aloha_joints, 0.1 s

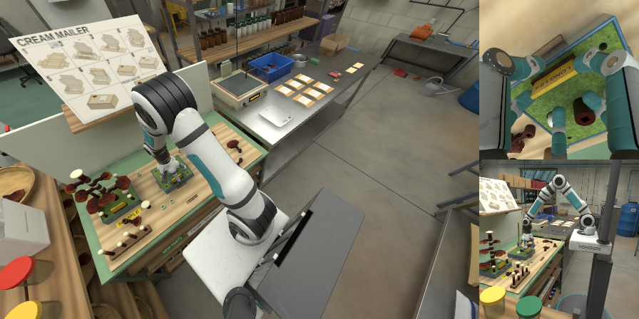R joints -5 35 111 0 34 10, 549 42 88, 0 0 -100, 100 -9 0, 60, tips 0 -38 147, 36 -12 147, 22 31 147, -22 31 147, -36 -12 147. Torso joints 720. Base. Camera -9 133 856, 39 -44 -81, -74 -67 0
[-0.083, 0.606, 1.944, 0.003, 0.594, 0.171, 0.38, 0.000, -0.038, 0.147, 0.036, -0.012, 0.147, 0.022, 0.031, 0.147, -0.022, 0.031, 0.147, -0.036, -0.012, 0.147, 0.720, 0.000, 0.000, 0.000]

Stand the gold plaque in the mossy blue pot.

[-0.083, 0.607, 1.942, 0.004, 0.598, 0.170, 0.38, 0.000, -0.038, 0.147, 0.032, -0.012, 0.146, 0.022, 0.031, 0.147, -0.022, 0.031, 0.147, -0.032, -0.012, 0.146, 0.720, 0.000, 0.000, 0.000]
